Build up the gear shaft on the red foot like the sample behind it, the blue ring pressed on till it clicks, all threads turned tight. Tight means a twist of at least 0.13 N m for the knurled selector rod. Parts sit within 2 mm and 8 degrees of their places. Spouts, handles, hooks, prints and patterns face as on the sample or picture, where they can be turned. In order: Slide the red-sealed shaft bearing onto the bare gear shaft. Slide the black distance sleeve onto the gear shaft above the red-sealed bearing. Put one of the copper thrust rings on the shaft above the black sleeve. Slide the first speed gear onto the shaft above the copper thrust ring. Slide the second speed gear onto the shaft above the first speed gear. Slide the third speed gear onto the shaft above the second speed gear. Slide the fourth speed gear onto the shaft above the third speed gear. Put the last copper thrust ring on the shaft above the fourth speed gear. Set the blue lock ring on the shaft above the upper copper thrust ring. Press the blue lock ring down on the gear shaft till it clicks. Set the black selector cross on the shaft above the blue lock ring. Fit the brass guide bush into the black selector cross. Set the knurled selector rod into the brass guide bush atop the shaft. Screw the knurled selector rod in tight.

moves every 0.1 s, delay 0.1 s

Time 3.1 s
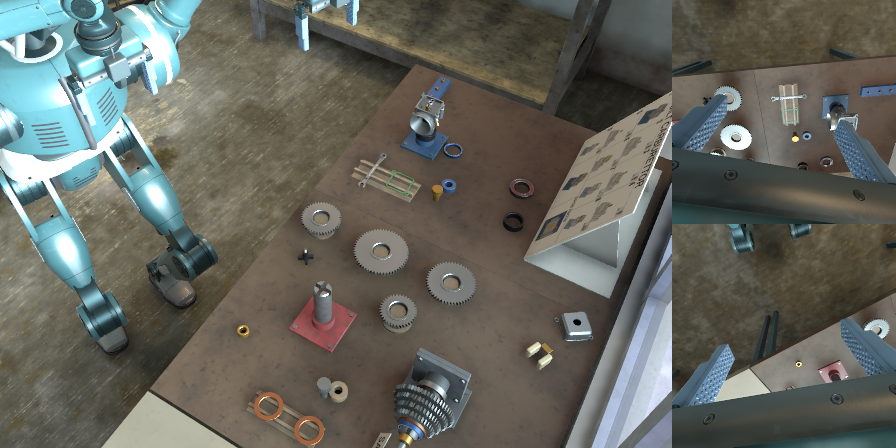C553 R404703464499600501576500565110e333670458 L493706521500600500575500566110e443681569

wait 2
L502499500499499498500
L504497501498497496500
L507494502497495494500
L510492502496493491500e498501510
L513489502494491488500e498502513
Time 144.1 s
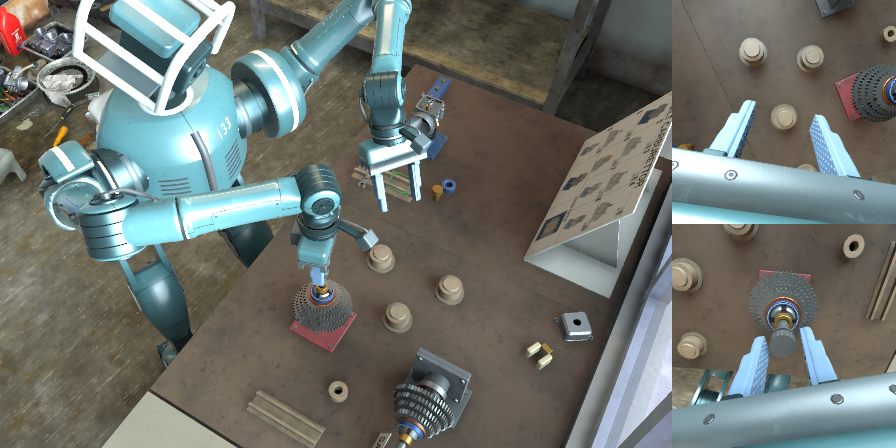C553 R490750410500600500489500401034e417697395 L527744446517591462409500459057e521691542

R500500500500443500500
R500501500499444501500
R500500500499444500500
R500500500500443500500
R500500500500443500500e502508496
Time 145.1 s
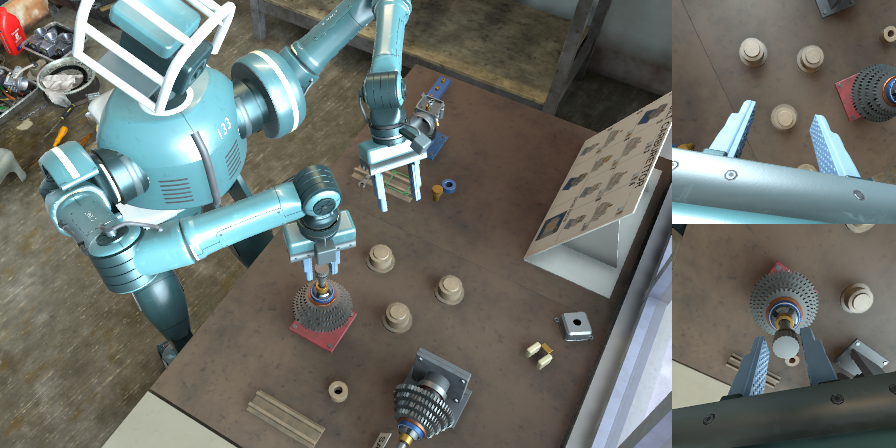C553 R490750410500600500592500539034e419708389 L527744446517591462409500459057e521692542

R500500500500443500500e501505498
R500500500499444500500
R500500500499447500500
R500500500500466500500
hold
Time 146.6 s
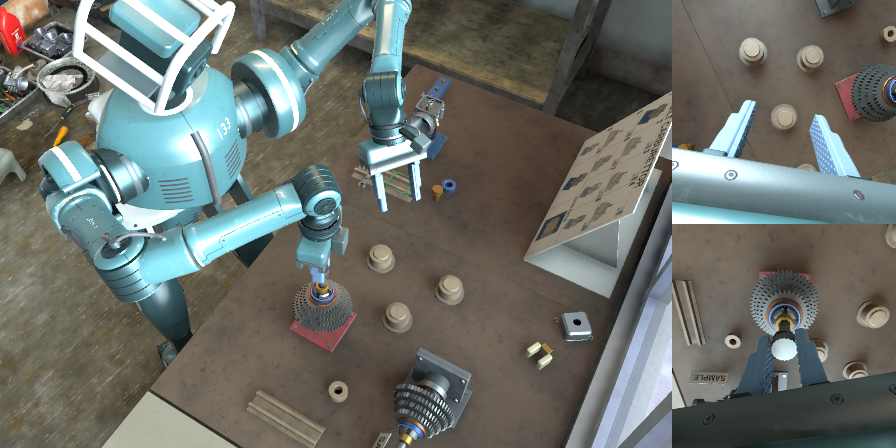C553 R490750410500600500536500593023e421712388 L527744446517591462409500459057e521692542

R500502499501557500500e497491502
R500502499501557500500
R500502499500557500500
R500502499500557500500
R500502499500557500500
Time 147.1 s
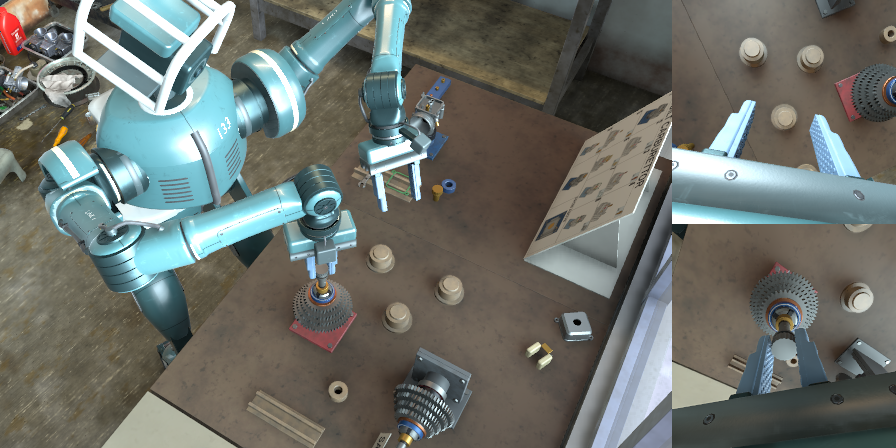C553 R490750410500600500599500517023e419708390 L527744446517591462409500459057e521691542

R499502499500557500500e496489504
R499502499500557500500
R499502499500557500500
R500502498500557500500
R500503499500557501500e498488508
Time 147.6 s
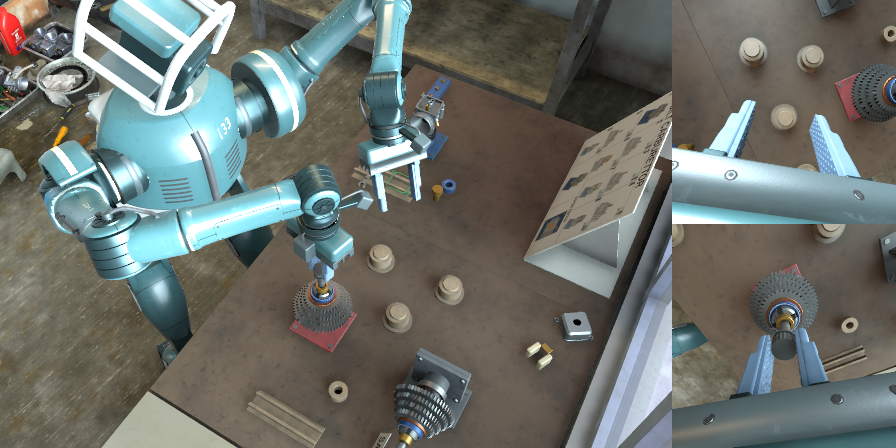C553 R490750410500600500564500423023e418703391 L527744446517591462409500459057e521692542

R500503499500557500500
R499503499500556500500
R499503499500556500500
R499503500500557501500
R499503500500557501500
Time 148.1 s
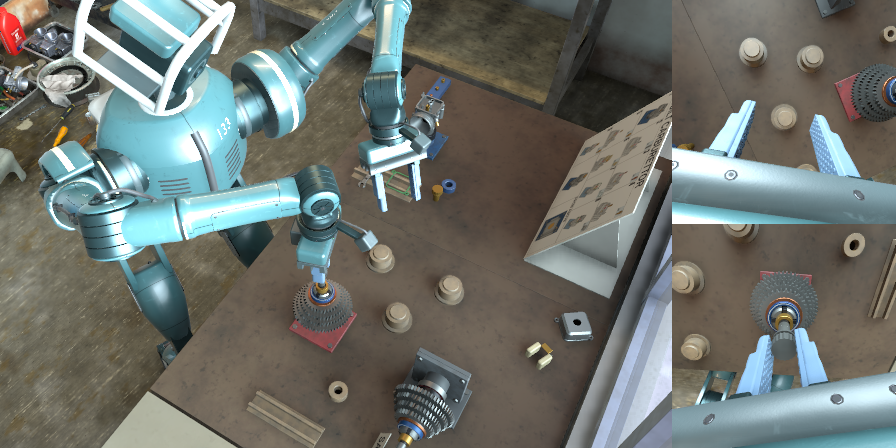C553 R490750410500600500467500406023e416697395 L527744446517591462409500459057e521692542

R499503500500557500500e499486512
R499503500500557500500
R500503500500557501500
R500503500500556501500
R500503500500556500500
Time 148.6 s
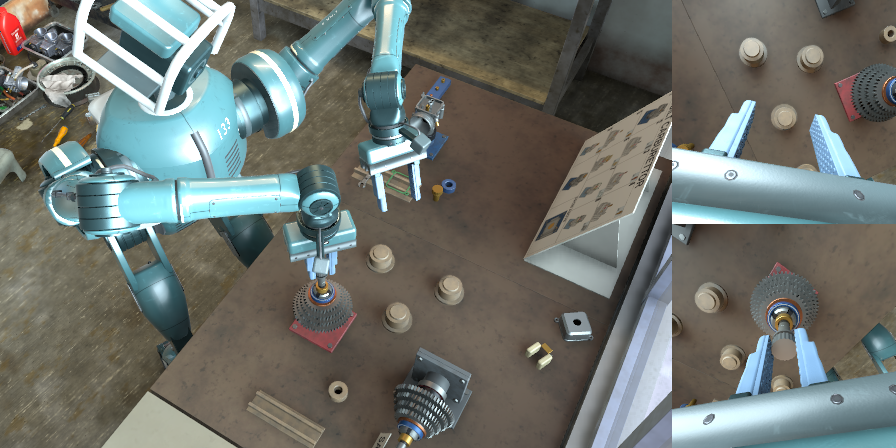C553 R490750410500600500402500482023e416691401 L527744446517591462409500459057e521692542

R499503500500557500500
R499503500501557500500e500487517
R500503500500557500500
R500503500500557500500
R500503500500545500500
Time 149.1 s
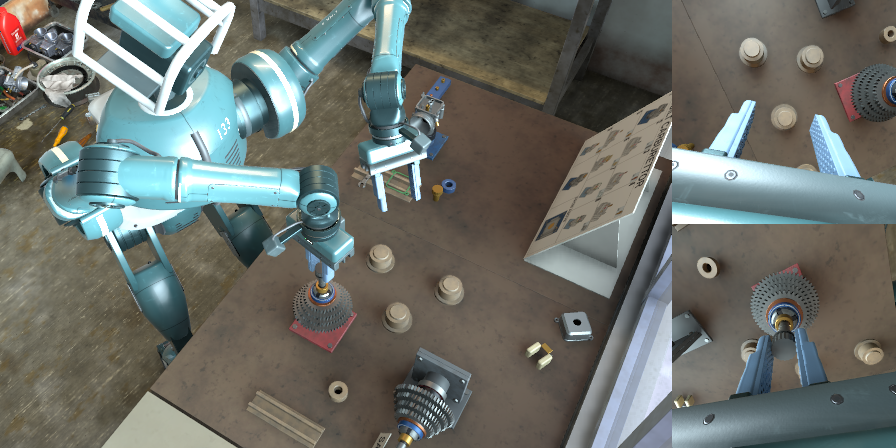C553 R490750410500600500435500576023e416684409 L527744446517591462409500459057e521692542

R500503500500522500500
hold
hold
R500502500500478501510
R500502500500455501500
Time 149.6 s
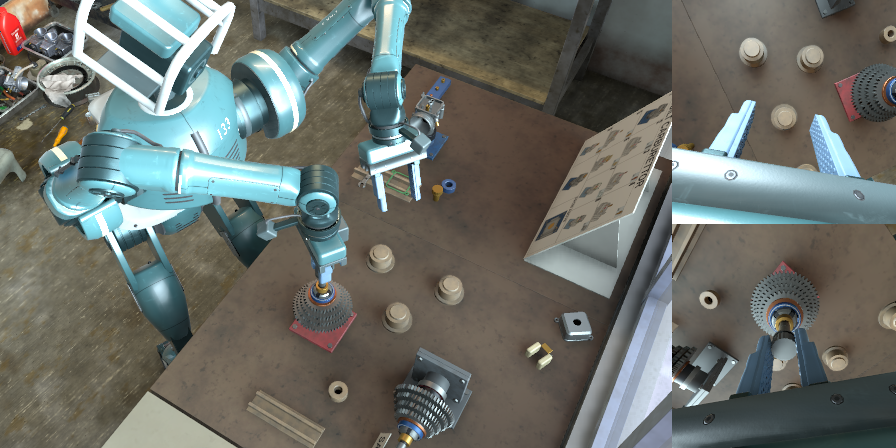C553 R490750410500600500457500590023e416682412 L527744446517591462409500459057e521692542

R500501500500444500500
R499499500500443500500
R500498500500444500500
R500498500499448500500
R500499500499467500500
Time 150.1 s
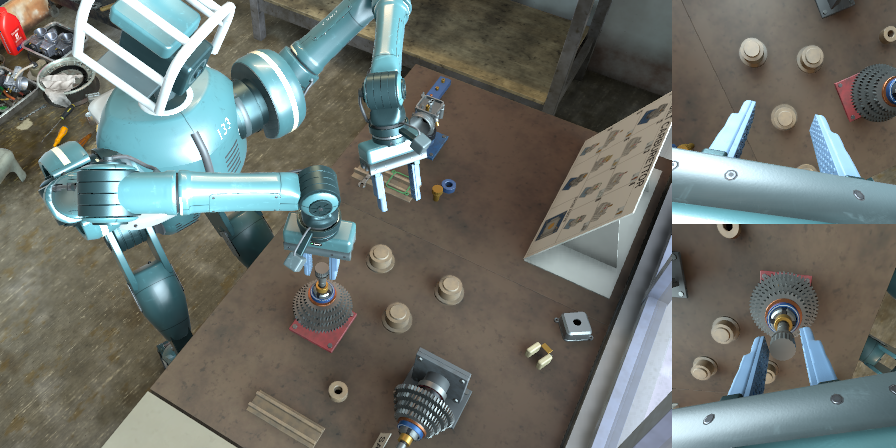C553 R490750410500600500400500502033e416689402 L527744446517591462409500459057e521692542

R500500500500487500500
hold
hold
R500500500500501500485
hold
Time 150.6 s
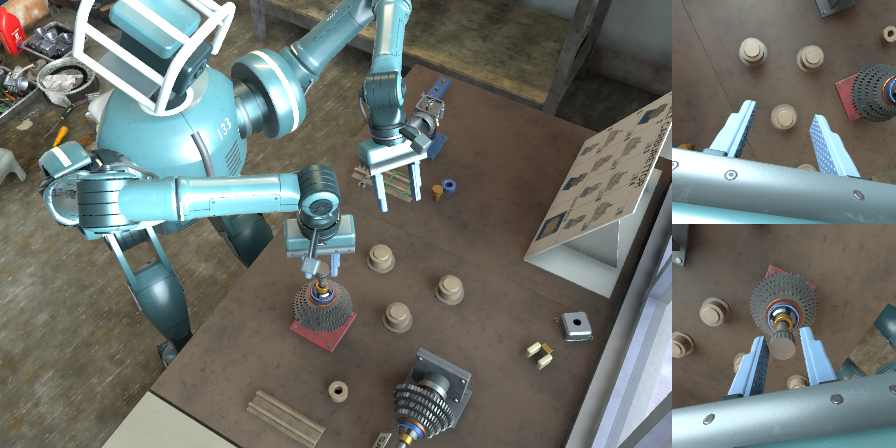C553 R490750410500600500400500491032e416690401 L527744446517591462409500459057e521692542

hold
hold
R500500500500504500500
R500501501500523500500e500493508
R500501500500544500500
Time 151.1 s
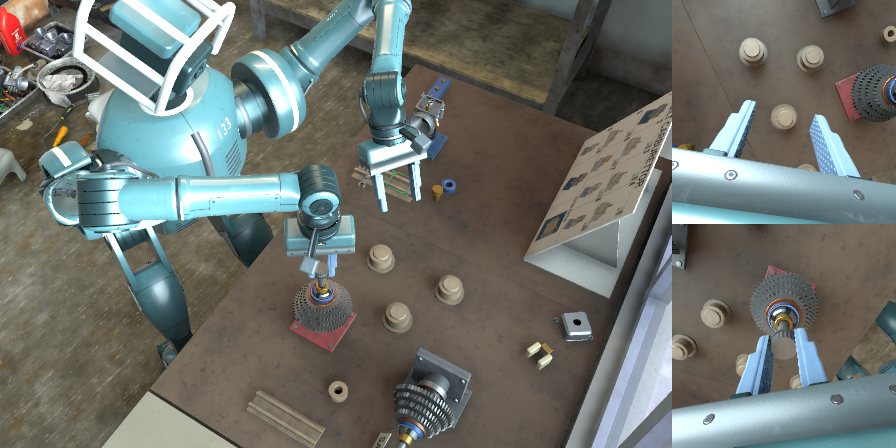C553 R490750410500600500400500497023e416690402 L527744446517591462409500459057e521692542

R499502500500555500500
R499502499501557500500
R500502500501557500500
R500501500500554500500
R500501500500534500500
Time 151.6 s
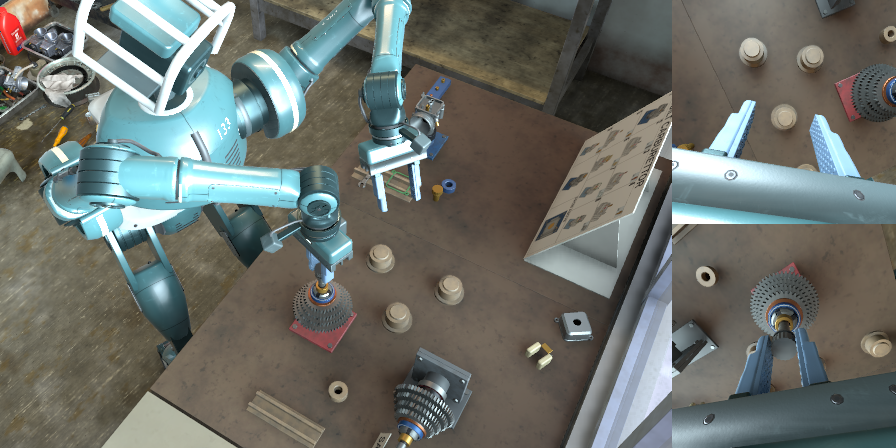C553 R490750410500600500442500582024e416684409 L527744446517591462409500459057e521692542

R500501500500513500500
hold
hold
R500500500500477500510e499502496
R500500500500454500500
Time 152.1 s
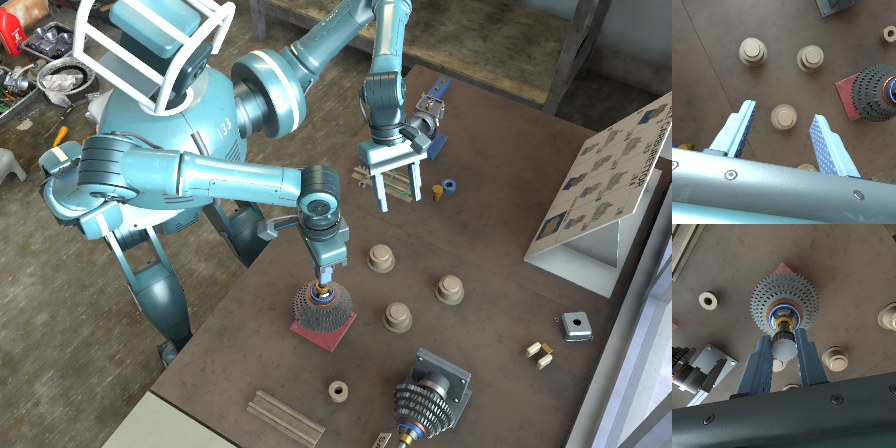C553 R490750410500600500457500590023e416683411 L527744446517591462409500459057e521692542

R500499500500445500500
R500499499499444500500
R500499500499444500500
R500500500500448500500
R500500500500467500500
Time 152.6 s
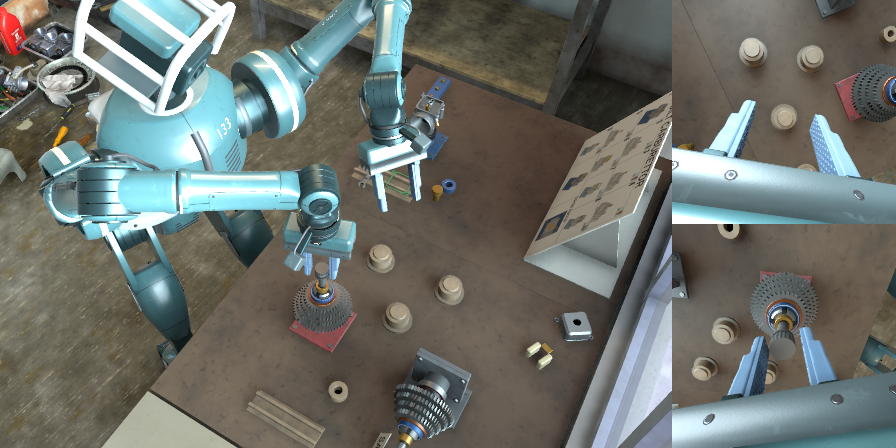C553 R490750410500600500401500511033e416688404 L527744446517591462409500459057e521692542

R500500499500487500500
hold
hold
R500500500500501500483
hold
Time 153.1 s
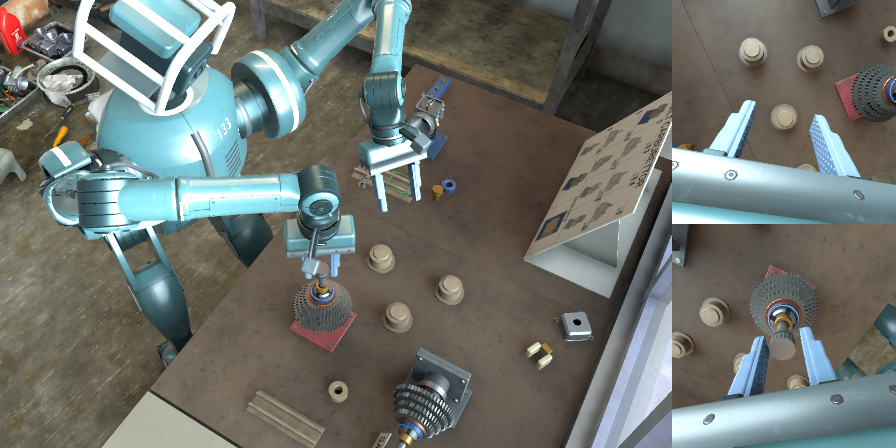C553 R490750410500600500400500491032e416690401 L527744446517591462409500459057e521692542

hold
hold
R500501501500504500500
R500501501500523500492
R500502500500544500500
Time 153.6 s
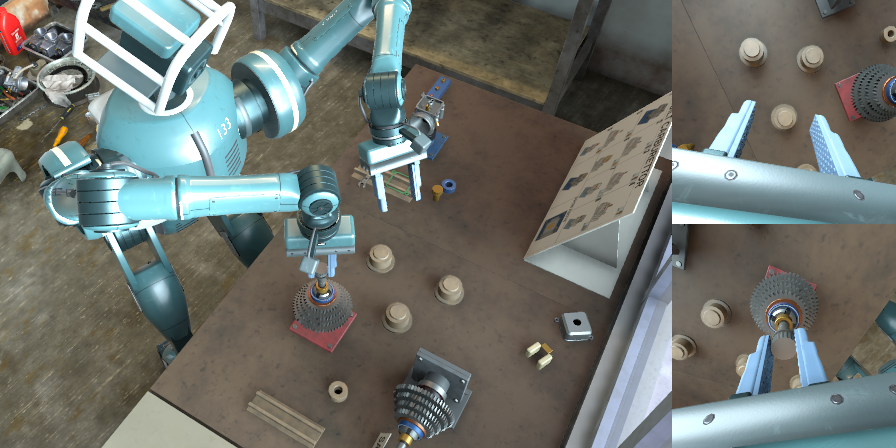C553 R490750410500600500400500497023e416689402 L527744446517591462409500459057e521692542

R500502500501555500500e501488516
R499502499501557500500
R499502500500557500500
R499502500500554500500
R500501500500535500500
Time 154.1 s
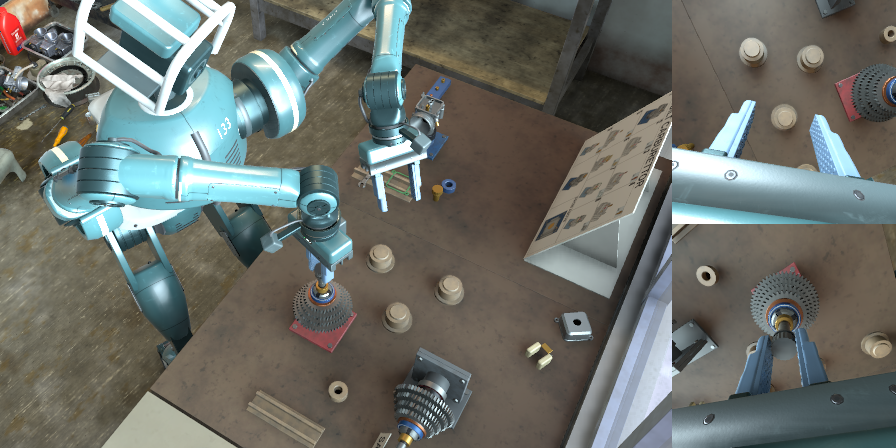C553 R490750410500600500441500581024e416684409 L527744446517591462409500459057e521692542

hold
R500501500500503500500
hold
hold
R500500500500501500537
hold
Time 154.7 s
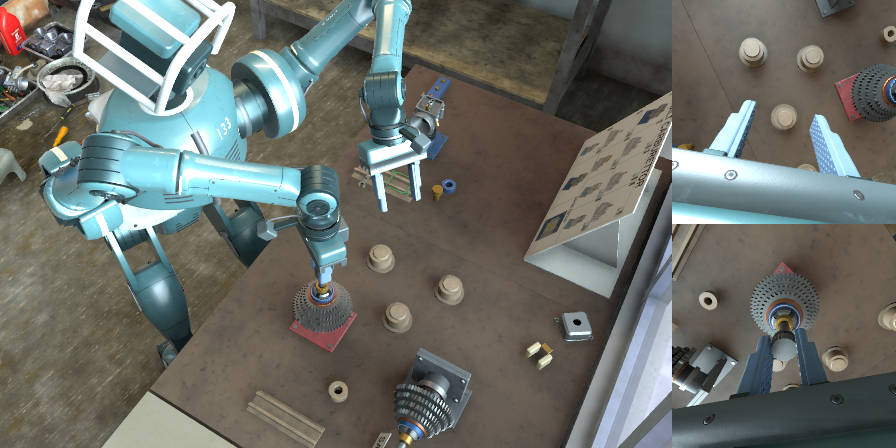C553 R490750410500600500460500591023e416683412 L527744446517591462409500459057e521692542

hold
R500498500
R500491500
R500482500
R500471500
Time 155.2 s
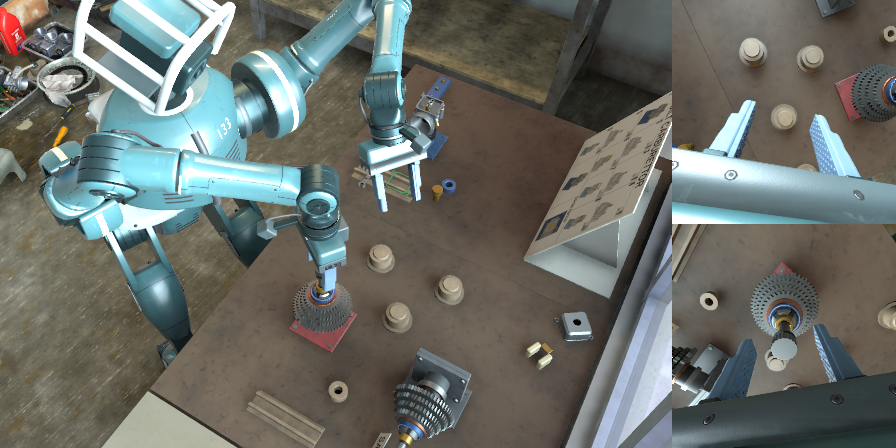C553 R490749410500600500460500592060e416682412 L527744446517591462409500459057e521692542

R500464500
R500468500
R500477500
R500488500
hold
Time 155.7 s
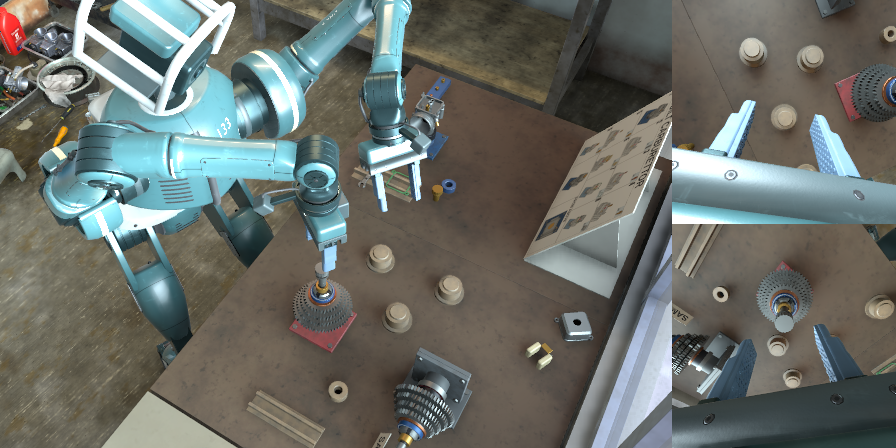C553 R490733410500600500460500592060e415680415 L527744446517591462409500459057e521692542

hold
hold
hold
hold
hold
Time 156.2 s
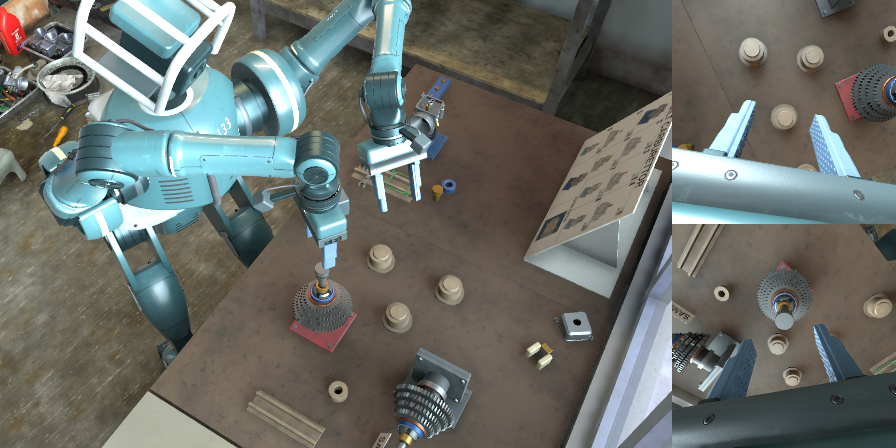C553 R490732410500600500460500592060e415680415 L527744446517591462409500459057e521692542

hold
hold
hold
hold
hold
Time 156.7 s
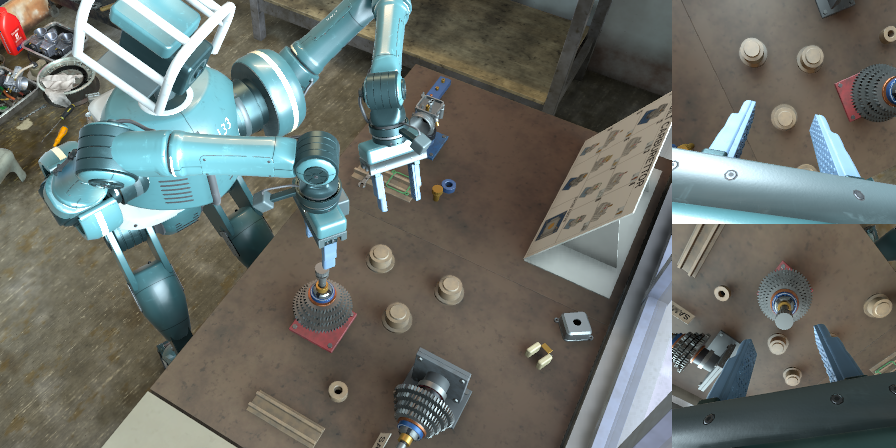C553 R490732410500600500460500592060e415680415 L527744446517591462409500459057e521692542

done
